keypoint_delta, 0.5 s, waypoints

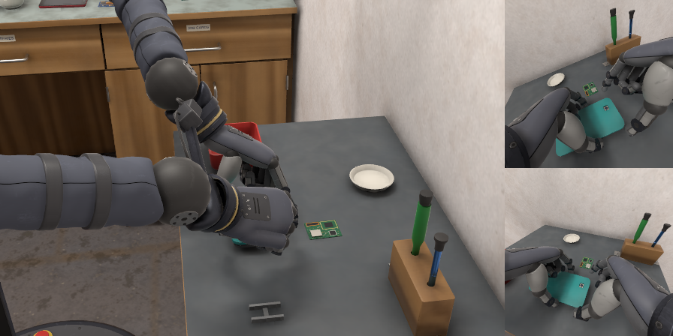R 5 564 701, -7 84 54, 99 0 14, 53, tips 16 1 125, 15 94 126, 6 43 74, -10 40 66, -22 39 59. L -1 590 762, 4 94 -34, -99 0 -13, 46, tips 15 -4 124, 15 -86 125, 6 -45 63, -10 -42 56, -22 -42 51. Base. Camera 1489, 0 56 83, 100 1 0

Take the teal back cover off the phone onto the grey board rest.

R499531517495500498504499499t500496499i500502499m500500500r500500500l501500500 L500500500515499502484499498t500487500i500513499m500500500r500500500l500500500 B500500500
